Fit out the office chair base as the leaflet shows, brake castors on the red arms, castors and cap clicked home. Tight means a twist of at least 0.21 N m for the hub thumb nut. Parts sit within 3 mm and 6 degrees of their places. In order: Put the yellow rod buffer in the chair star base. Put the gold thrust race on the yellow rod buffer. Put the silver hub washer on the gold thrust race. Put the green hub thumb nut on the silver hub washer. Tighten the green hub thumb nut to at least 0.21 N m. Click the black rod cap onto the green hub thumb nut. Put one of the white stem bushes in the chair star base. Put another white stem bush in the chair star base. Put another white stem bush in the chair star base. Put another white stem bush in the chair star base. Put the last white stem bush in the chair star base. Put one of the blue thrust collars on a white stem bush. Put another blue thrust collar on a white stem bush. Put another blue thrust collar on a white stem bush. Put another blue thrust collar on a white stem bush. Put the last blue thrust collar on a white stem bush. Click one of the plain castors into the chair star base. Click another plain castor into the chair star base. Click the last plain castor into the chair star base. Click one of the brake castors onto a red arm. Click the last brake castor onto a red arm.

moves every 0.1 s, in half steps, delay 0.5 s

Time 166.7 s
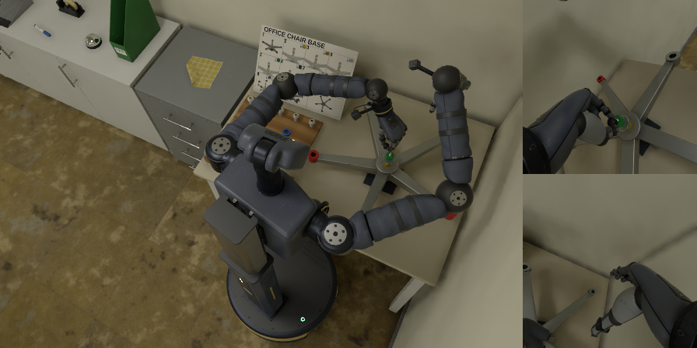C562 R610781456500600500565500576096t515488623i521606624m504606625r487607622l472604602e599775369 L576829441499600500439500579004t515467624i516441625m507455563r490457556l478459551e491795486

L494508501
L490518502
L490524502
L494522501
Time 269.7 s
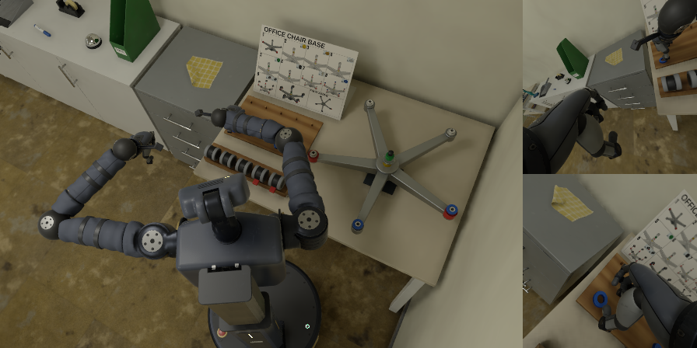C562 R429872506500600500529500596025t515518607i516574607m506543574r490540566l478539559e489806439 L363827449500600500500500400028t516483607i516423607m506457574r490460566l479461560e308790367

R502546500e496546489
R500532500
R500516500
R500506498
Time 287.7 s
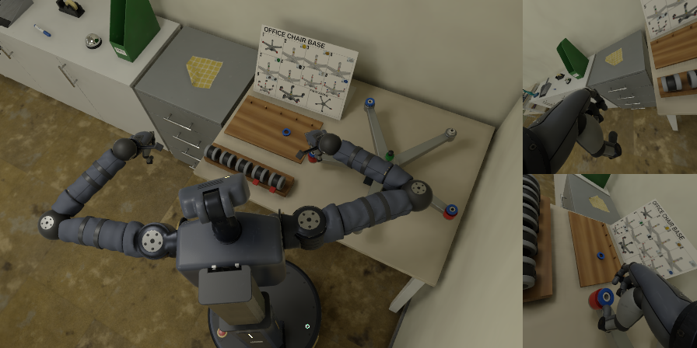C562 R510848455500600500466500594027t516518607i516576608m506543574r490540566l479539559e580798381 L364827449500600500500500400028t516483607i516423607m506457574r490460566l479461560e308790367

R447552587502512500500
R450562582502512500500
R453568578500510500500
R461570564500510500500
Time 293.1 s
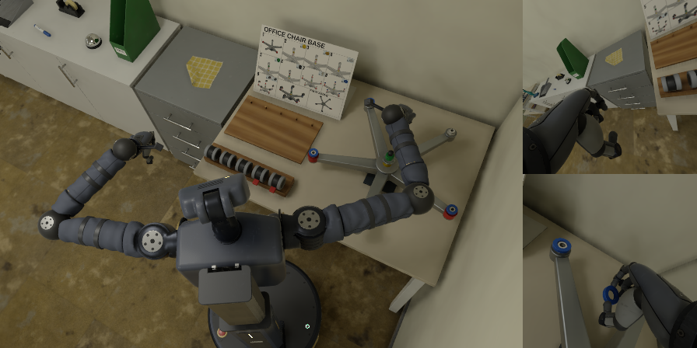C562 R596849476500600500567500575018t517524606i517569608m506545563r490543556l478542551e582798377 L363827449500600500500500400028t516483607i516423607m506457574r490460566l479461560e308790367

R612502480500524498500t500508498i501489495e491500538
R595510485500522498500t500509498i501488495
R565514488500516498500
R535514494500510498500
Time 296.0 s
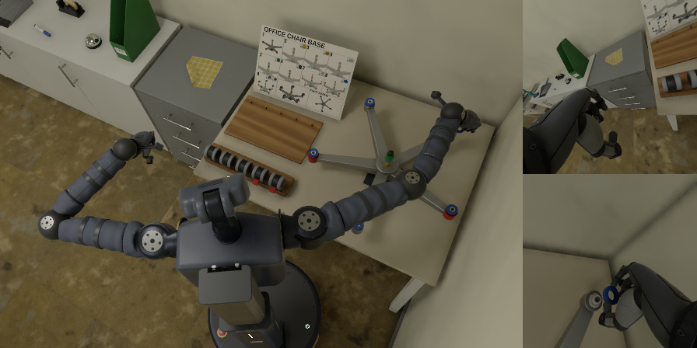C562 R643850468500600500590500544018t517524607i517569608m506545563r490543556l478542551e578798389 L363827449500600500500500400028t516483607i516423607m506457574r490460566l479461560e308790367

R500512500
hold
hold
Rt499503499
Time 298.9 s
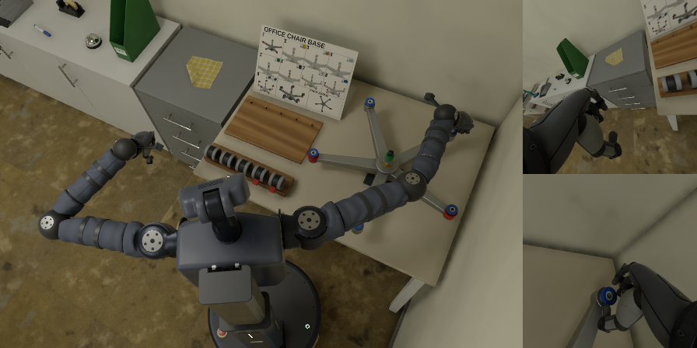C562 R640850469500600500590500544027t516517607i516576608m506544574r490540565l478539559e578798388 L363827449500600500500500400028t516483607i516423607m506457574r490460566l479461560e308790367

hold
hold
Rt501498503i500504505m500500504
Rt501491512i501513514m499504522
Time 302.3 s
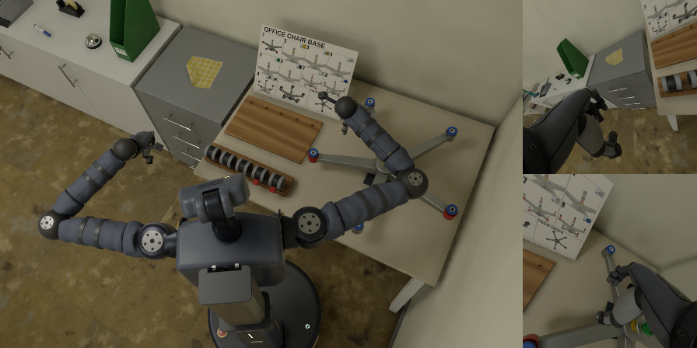C562 R538834469491599488561515578060t515509624i523584625m506584625r490540566l479539560e576792394 L363827449500600500500500400028t516483607i516423607m506457574r490460566l479461560e308790367

R370508499498494502500
R370508499e416494574
R370510499e407492570
R370510499
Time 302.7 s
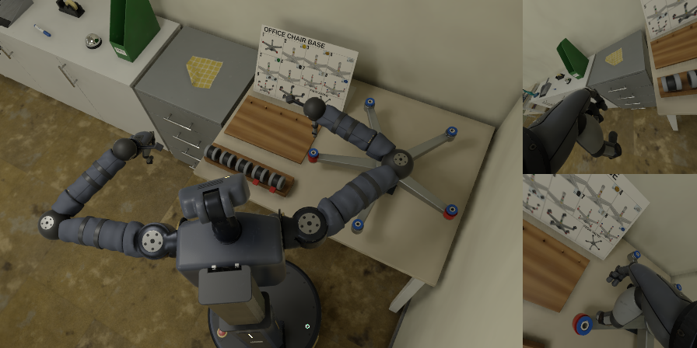C562 R510835469491598483551519584060t515509624i523584625m506584625r490540566l479539560e565791410 L363827449500600500500500400028t516483607i516423607m506457574r490460566l479461560e308790367

R370512499
R370514499
R372514499
R372516499
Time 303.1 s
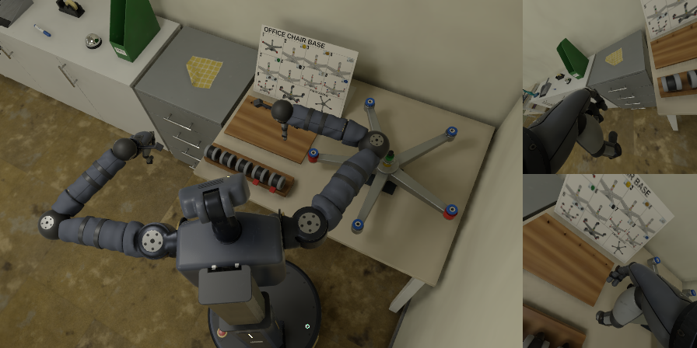C562 R482837469490598482548521585060t515509624i523584625m506584625r490540566l479539560e547790426 L363827449500600500500500400028t516483607i516423607m506457574r490460566l479461560e308790367

R372520499
R374526498
R376528498
R390534499
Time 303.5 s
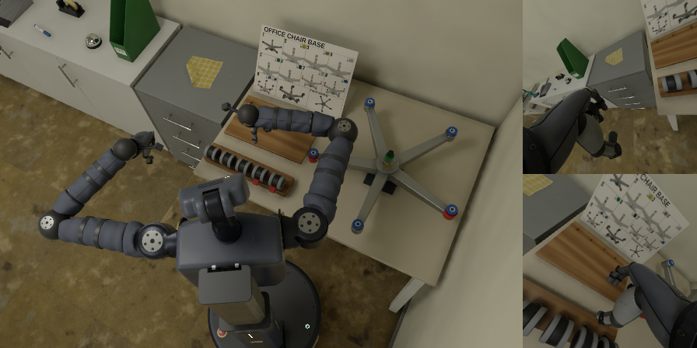C562 R455839470490598482548521585060t515509624i523584625m506584625r490540566l479539560e522790437 L363827449500600500500500400028t516483607i516423607m506457574r490460566l479461560e308790367

R410538498
R441534498
R467524500
R488512502
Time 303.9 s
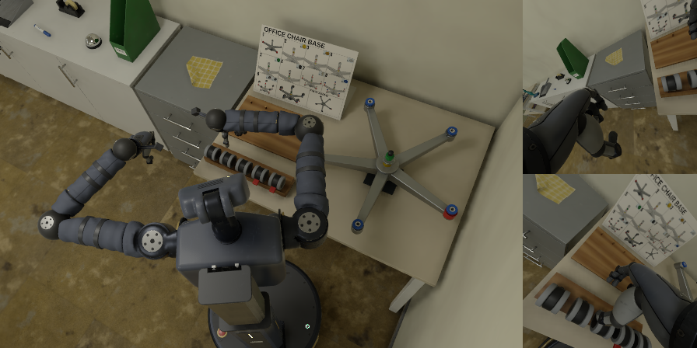C562 R427844470490598482548521585060t515509624i523584625m506584625r490540566l479539560e496793440 L363827449500600500500500400028t516483607i516423607m506457574r490460566l479461560e308790367

hold
hold
hold
R500500500
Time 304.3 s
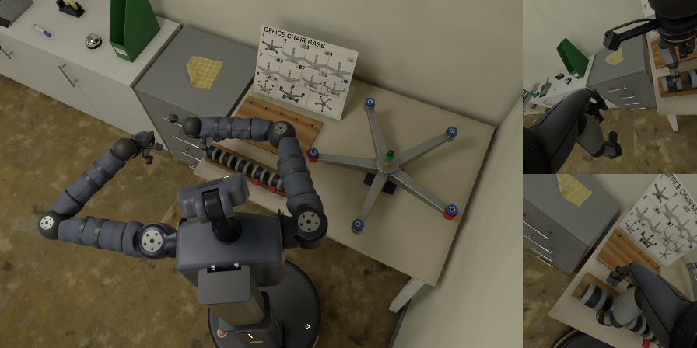C562 R410852469490598482548521585060t515509624i523584625m506584625r490540566l479539560e481796438 L363827449500600500500500400028t516483607i516423607m506457574r490460566l479461560e308790367

R500502500
R502512500
R502526500
R502544500
R502554500
R502548498
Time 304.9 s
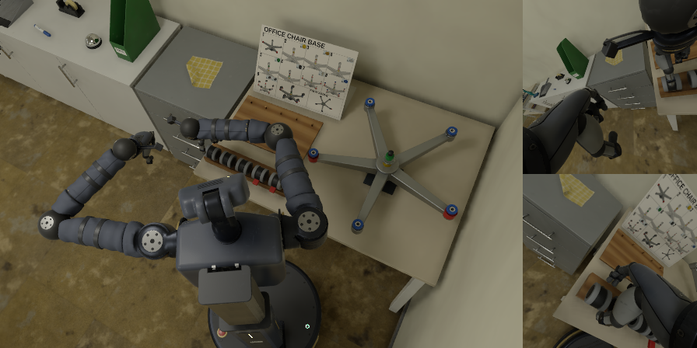C562 R409852470490598482548521585060t515509624i523584625m506584625r490540566l479539560e481796438 L363827449500600500500500400028t516483607i516423607m506457574r490460566l479461560e308790367

R500532498
R500518498
R500506500
hold
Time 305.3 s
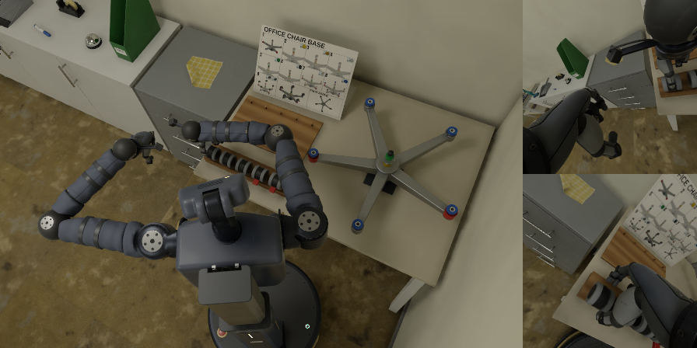C562 R410859469490598482548521585060t515509624i523584625m506584625r490540566l479539560e481801438 L363827449500600500500500400028t516483607i516423607m506457574r490460566l479461560e308790367

hold
hold
Rt500504500i500496500m500496500
Rt500512500i500488500m500488500
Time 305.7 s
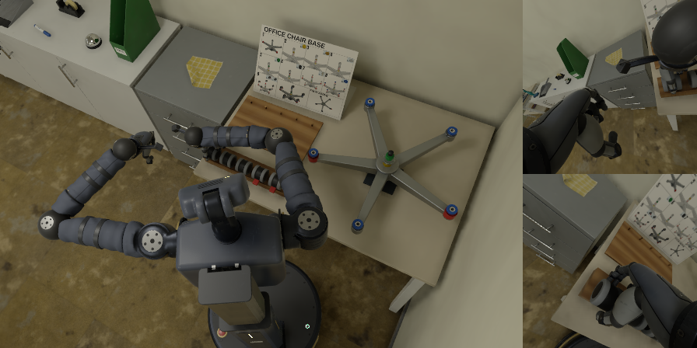C562 R410866469490598482548521585060t515509624i523584625m506584625r490540566l479539560e481803438 L363827449500600500500500400028t516483607i516423607m506457574r490460566l479461560e308790367

Rt500512500i500488500m500488500
Rt500511500i500496500m500501500
Rt501517497i499494499m500493497r500500499l500500499
Rt503536490i498485497m500484494r500500497l500500497
R500498500t505547481i498475494m499474491l501500497
R502488502t505546482r500500497
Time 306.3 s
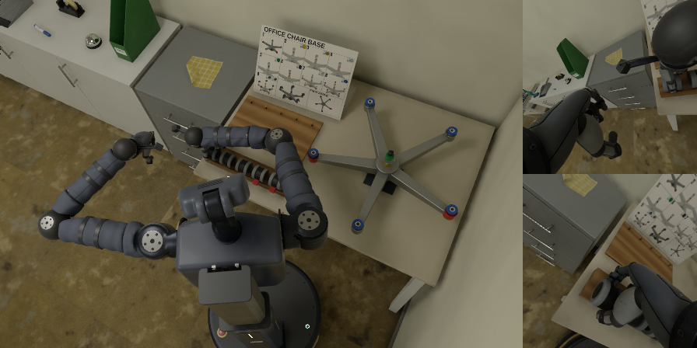C562 R410865469490598482548521585050t515514625i524579625m506579626r490540566l479539560e481803438 L363827449500600500500500400028t516483607i516423607m506457574r490460566l479461560e308790367

R502474502t505547481i497473493m499472491r500500497l501501498
R502456502l500500498
R504446501m500472490r500500497l500500498
R517440503r500500497l500500498e517478505
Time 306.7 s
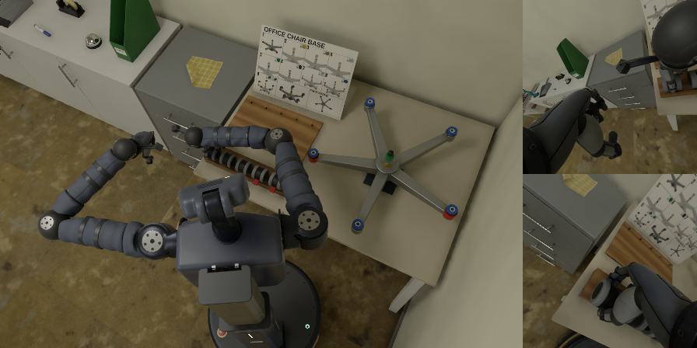C562 R410865469490598482548521585047t515517624i524579625m506580625r490540564l478539558e481803438 L363827449500600500500500400028t516483607i516423607m506457574r490460566l479461560e308790367

R538438507e538476509
R572442516r500501497l500501498
R602448522498502500500
R618456524
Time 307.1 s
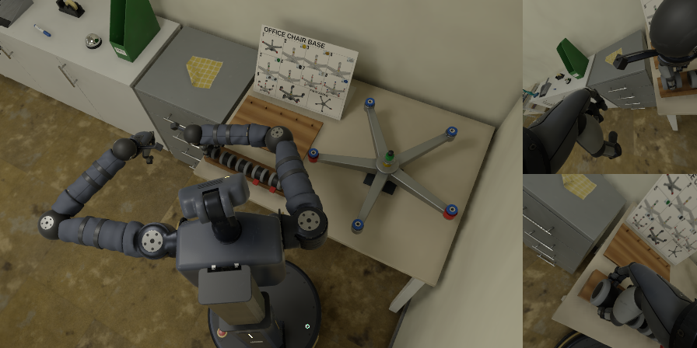C562 R410859469490598482548521585046t515517625i524578625m505579626r490540561l479540555e481799438 L363827449500600500500500400028t516483607i516423607m506457574r490460566l479461560e308790367

R622462525t505547480r499501499l500501499
R622468525500502500500
R622470525
R622472525498502500500r500501499
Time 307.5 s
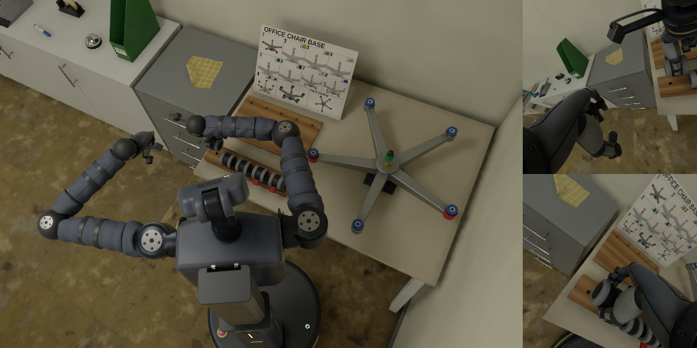C562 R421847472490598482548520585046t515517625i524578625m506579626r490541558l479540553e495793440 L363827449500600500500500400028t516483607i516423607m506457574r490460566l479461560e308790367

R625474526
R625476526
R625476526500502498500
R625478526
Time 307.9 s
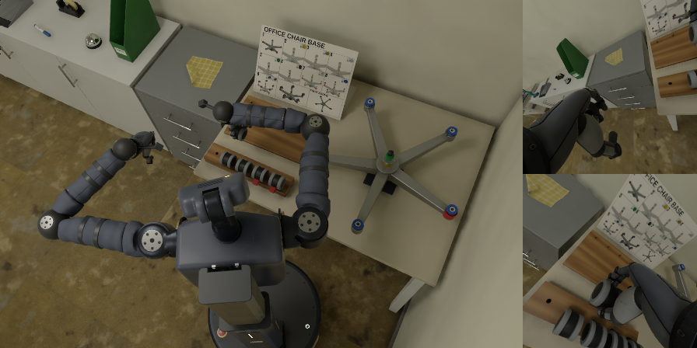C562 R447839477489598482549521584046t515517624i524578625m506579626r490542557l478541552e519789438 L363827449500600500500500400028t516483607i516423607m506457574r490460566l479461560e308790367

R625480526500502500500
R625482526498502500500
R627482526
R626484524500502500500
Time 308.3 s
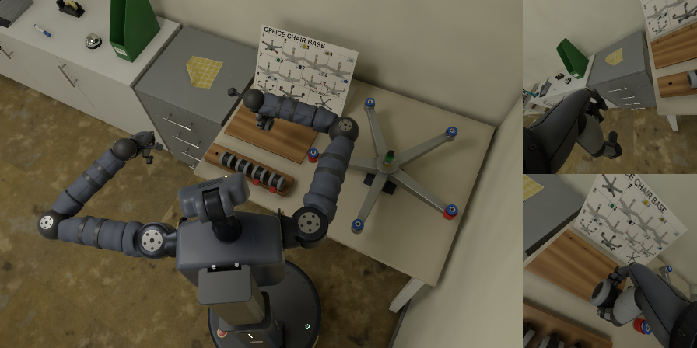C562 R473834482488598481550522584046t515517624i524578625m506579626r490542556l478542551e539788431 L363827449500600500500500400028t516483607i516423607m506457574r490460566l479461560e308790367

R624484524
R625486526500502500500
R625488526
R625490526500502498500
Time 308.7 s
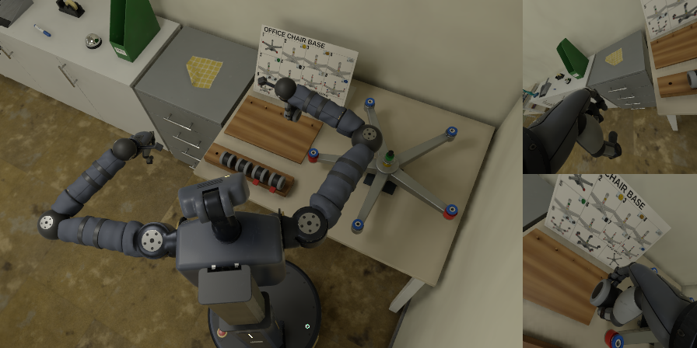C562 R500830488488597480551523583046t515517624i524578625m506579626r490542556l478542551e554787421 L363827449500600500500500400028t516483607i516423607m506457574r490460566l479461560e308790367

R627492526
R627496526500502500500
R622500525
R610508523500502500500
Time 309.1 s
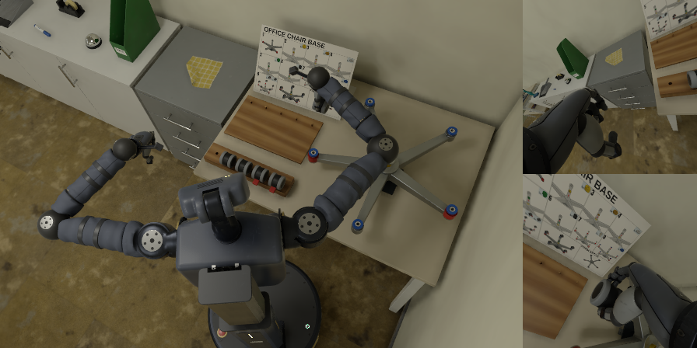C562 R527827493487597480552523582046t515517624i524578625m506579626r490542556l478542551e562788413 L363827449500600500500500400028t516483607i516423607m506457574r490460566l479461560e308790367

R593514520
R561518513
R534516508
R513510504
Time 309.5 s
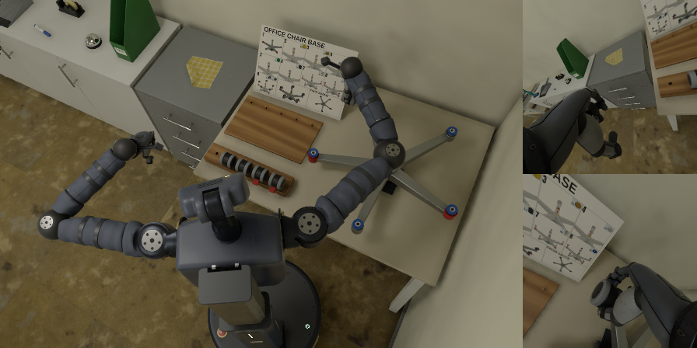C562 R554825498487597480553524581046t515517624i524578625m506579626r490542556l478542551e565788410 L363827449500600500500500400028t516483607i516423607m506457574r490460566l479461560e308790367

hold
hold
R500498500
hold
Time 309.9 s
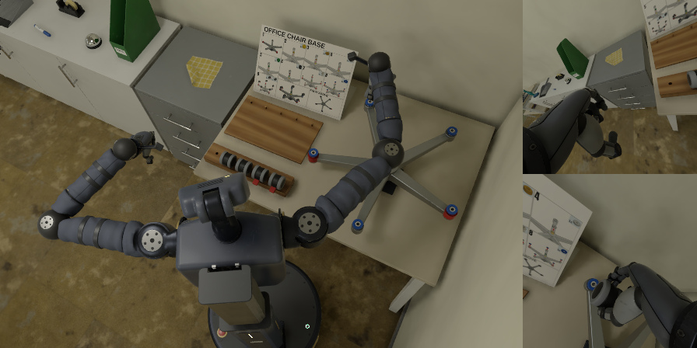C562 R571829502487597480553524581046t515517624i524578625m506579626r490542556l478542551e563789412 L364827449500600500500500400028t516483607i516423607m506457574r490460566l479461560e308790367

R498498500
R491502504
R483508509500500498500
R478512514497500496500
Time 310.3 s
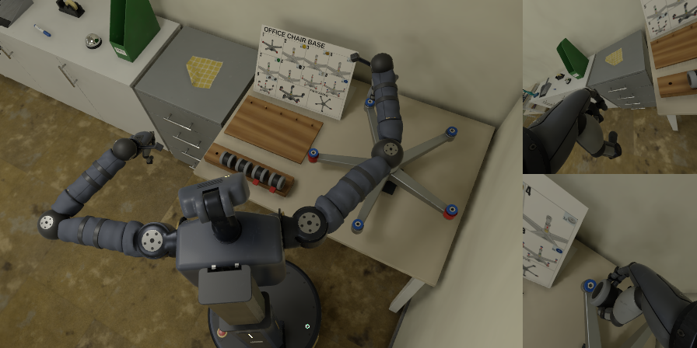C562 R572829502487597480554524581046t515517624i524578625m506579626r490542556l478542551e563790412 L363827449500600500500500400028t516483607i516423607m506457574r490460566l479461560e308790367

R475516517
R482518511
R493518505500500498500
R500514500
R500510500
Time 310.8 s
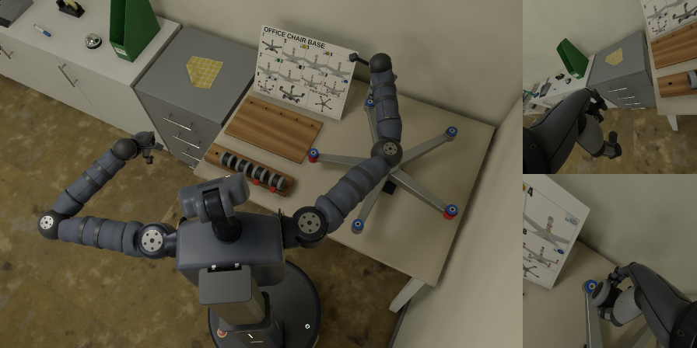C562 R570831503488597480554524581046t515517624i524578625m506579626r490542556l478542551e562790414 L364827449500600500500500400028t516483607i516423607m506457574r490460566l479461560e308790367

hold
hold
hold
R500498498
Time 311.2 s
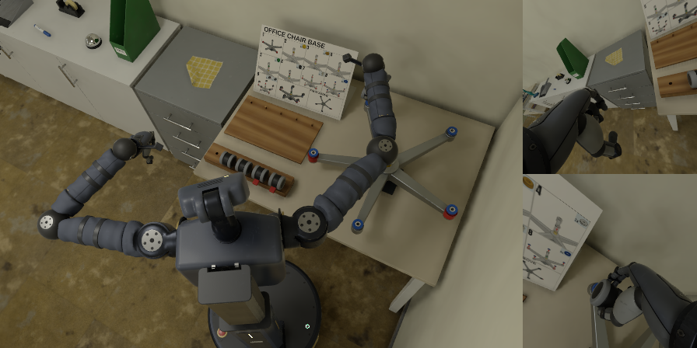C562 R567834505489597479554524581046t515517624i524578625m506579626r490542556l478542551e560791416 L363827449500600500500500400028t516483607i516423607m506457574r490460566l479461560e308790367

hold
R500500500
R500508500
R500518500
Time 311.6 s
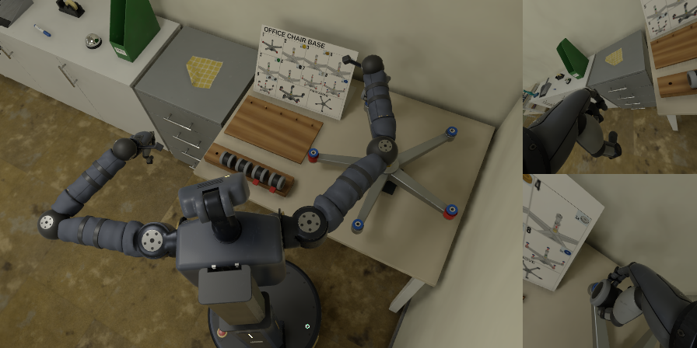C562 R567835506489597479554524581046t515517624i524578625m506579626r490542556l478542551e560792416 L363827449500600500500500400028t516483607i516423607m506457574r490460566l479461560e308790367

R500524500
R500526500
R500524500
R500520500
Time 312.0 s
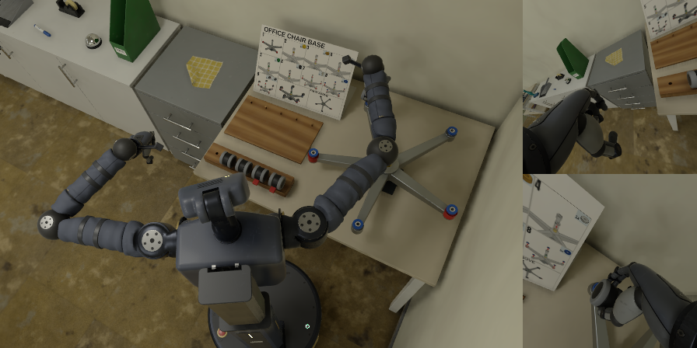C562 R567836505489597479554524581046t515517624i524578625m506579626r490542556l478542551e560792416 L363827449500600500500500400028t516483607i516423607m506457574r490460566l479461560e308790367

R498522498
R500530500
R500536500
R500538500m499475491l500500499
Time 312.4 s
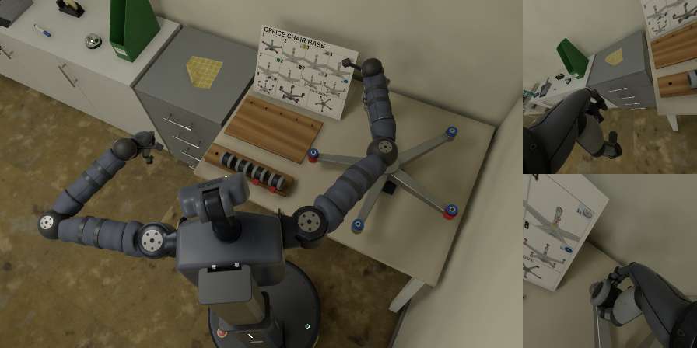C562 R567841505489597479554524581046t515517624i524578625m506579626r490542556l478542551e561794415 L363827449500600500500500400028t516483607i516423607m506457574r490460566l479461560e308790367

R500538498
hold
hold
R502524498
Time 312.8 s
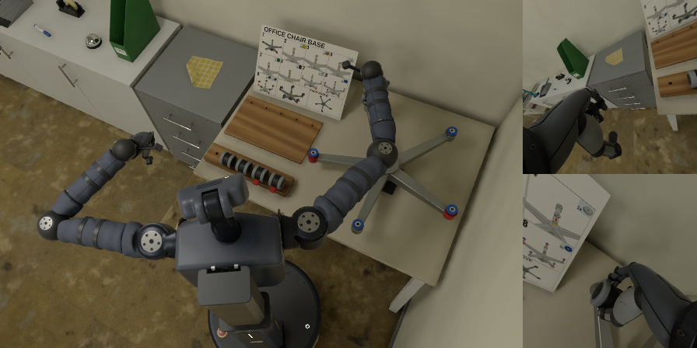C562 R567842506490598481554522581046t515516624i524576625m506578625r490542556l478542551e561795415 L363827449500600500500500400028t516483607i516423607m506457574r490460566l479461560e308790367

R502512498
R500502498
R500492498
R500492498
hold
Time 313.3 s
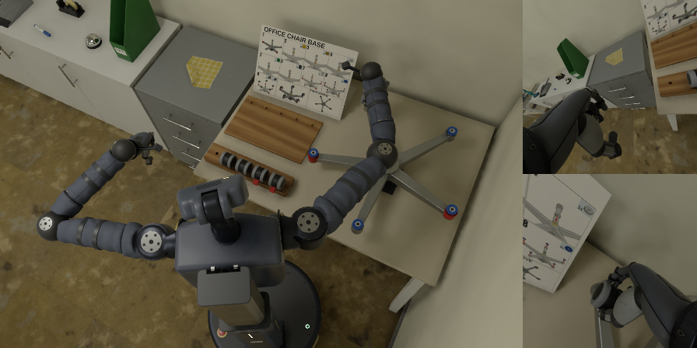C562 R567842506490598481554521581046t514515624i523576625m505578624r490542556l478542551e561795415 L363827449500600500500500400028t516483607i516423607m506457574r490460566l479461560e308790367

hold
Rt502526494i499487498m501486497
Rt500499500i500499500m500499500
Rt500498500i500501500m500501500
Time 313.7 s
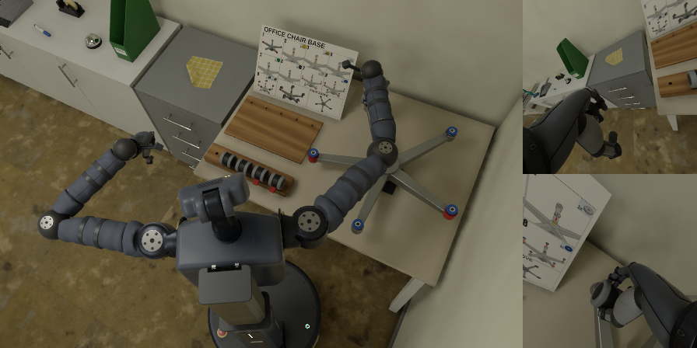C562 R567841506489597479554524581046t514516624i524577625m505578625r490542556l478542551e561794415 L364827449500600500500500400028t516483607i516423607m506457574r490460566l479461560e308790367

Rt500497500i500502500m499502500
Rt500497500i500503500m500503500
Rt500491500i499507500m500508500r500499502l500499501
Rt500493500i499509500m501509500r500497503l501498505
Rt501496500i500505500m501505500r500498506l501499504
R500500500t501501500i500499500m501499500r500499504l501498504
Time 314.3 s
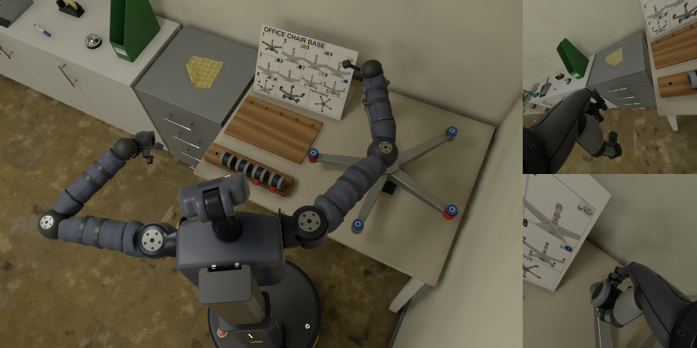C562 R567841506489597479554524581050t514514624i524579625m505580626r490542556l478542551e561794415 L364827449500600500500500400028t516483607i516423607m506457574r490460566l479461560e308790367

Rm501496500l501499504
Rr500500502l500499504
Rr500500502l500501503
Rr500500502l500500502
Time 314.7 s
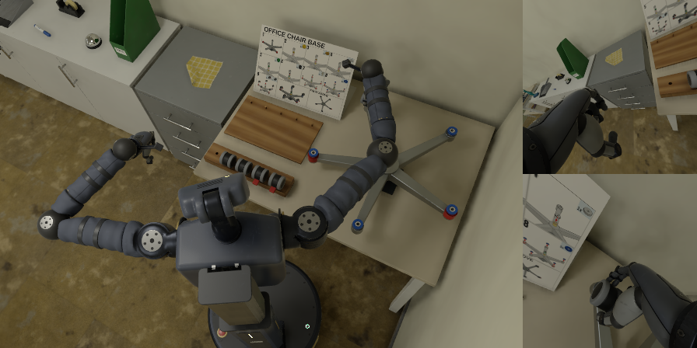C562 R567841505489597479554524581066t514507624i523587626m505588626r490540558l478540553e561794415 L363827449500600500500500400028t516483607i516423607m506457574r490460566l479461560e308790367

Rr500500502
Rr500500502
Rr500500502
R500494500
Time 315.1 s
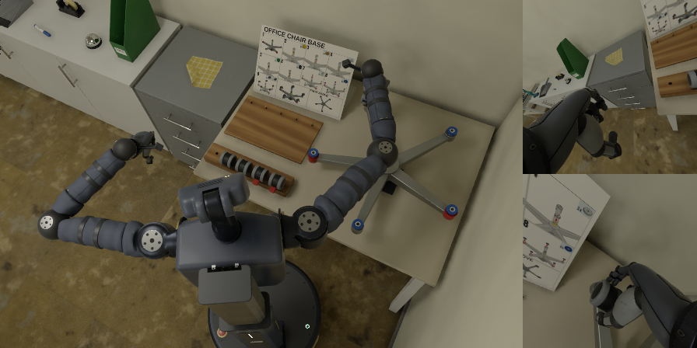C562 R567840505489597479554524581062t515508624i523585626m506585626r490540562l478539558e561794415 L363827449500600500500500400028t516483607i516423607m506457574r490460566l479461560e308790367

R500482500
R500462500
R500440500
R482432501
R454436504
